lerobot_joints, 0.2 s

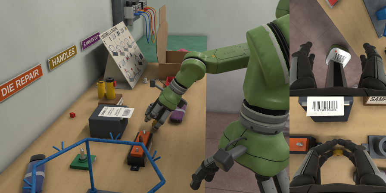R joints 5 -33 30 84 153 57 -84, 443 -269 35, 52 -20 -83, -36 -93 0, 0, tips 19 -6 146, 18 6 146, -18 21 147, -18 -20 147. L joints 18 -19 46 85 131 138 -133, 437 297 179, 9 -3 -100, 44 -89 7, 126, tips 18 74 147, 18 -74 147, -18 -74 147, -18 74 147. Torso joints 800. Base. Camera 647 602 522, -18 -90 -40, -98 21 -3
{"right_j1.pos": 4.9, "right_j2.pos": -33.0, "right_j3.pos": 30.2, "right_j4.pos": 84.1, "right_j5.pos": 152.6, "right_j6.pos": 57.3, "right_j7.pos": -83.7, "right_grip.pos": 0, "right_thumb_x.pos": 18.6, "right_thumb_y.pos": -6.4, "right_thumb_z.pos": 145.8, "right_index_x.pos": 18.4, "right_index_y.pos": 6.5, "right_index_z.pos": 146.0, "right_middle_x.pos": -18.4, "right_middle_y.pos": 21.0, "right_middle_z.pos": 146.9, "right_ring_x.pos": -18.4, "right_ring_y.pos": -20.3, "right_ring_z.pos": 146.6, "left_j1.pos": 17.8, "left_j2.pos": -19.3, "left_j3.pos": 46.5, "left_j4.pos": 85.5, "left_j5.pos": 130.8, "left_j6.pos": 138.3, "left_j7.pos": -132.7, "left_grip.pos": 100, "left_thumb_x.pos": 18.4, "left_thumb_y.pos": 74.0, "left_thumb_z.pos": 146.6, "left_index_x.pos": 18.4, "left_index_y.pos": -74.1, "left_index_z.pos": 146.5, "left_middle_x.pos": -18.4, "left_middle_y.pos": -74.1, "left_middle_z.pos": 146.5, "left_ring_x.pos": -18.4, "left_ring_y.pos": 74.1, "left_ring_z.pos": 146.5, "t1.pos": 800.2, "forward.pos": 0.0, "left.pos": 0.0, "turn_left.pos": 0.0}

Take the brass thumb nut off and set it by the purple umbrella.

{"right_j1.pos": 7.2, "right_j2.pos": -29.7, "right_j3.pos": 34.0, "right_j4.pos": 80.6, "right_j5.pos": 153.8, "right_j6.pos": 71.4, "right_j7.pos": -93.6, "right_grip.pos": 0, "right_thumb_x.pos": 18.7, "right_thumb_y.pos": -4.1, "right_thumb_z.pos": 144.4, "right_index_x.pos": 18.4, "right_index_y.pos": 3.2, "right_index_z.pos": 144.8, "right_middle_x.pos": -18.4, "right_middle_y.pos": 15.0, "right_middle_z.pos": 145.4, "right_ring_x.pos": -18.4, "right_ring_y.pos": -14.7, "right_ring_z.pos": 145.5, "left_j1.pos": 17.8, "left_j2.pos": -19.3, "left_j3.pos": 46.5, "left_j4.pos": 85.5, "left_j5.pos": 130.8, "left_j6.pos": 138.3, "left_j7.pos": -132.7, "left_grip.pos": 100, "left_thumb_x.pos": 18.4, "left_thumb_y.pos": 74.0, "left_thumb_z.pos": 146.6, "left_index_x.pos": 18.4, "left_index_y.pos": -74.1, "left_index_z.pos": 146.5, "left_middle_x.pos": -18.4, "left_middle_y.pos": -74.1, "left_middle_z.pos": 146.5, "left_ring_x.pos": -18.4, "left_ring_y.pos": 74.1, "left_ring_z.pos": 146.5, "t1.pos": 800.2, "forward.pos": 0.0, "left.pos": -0.1, "turn_left.pos": 0.0}
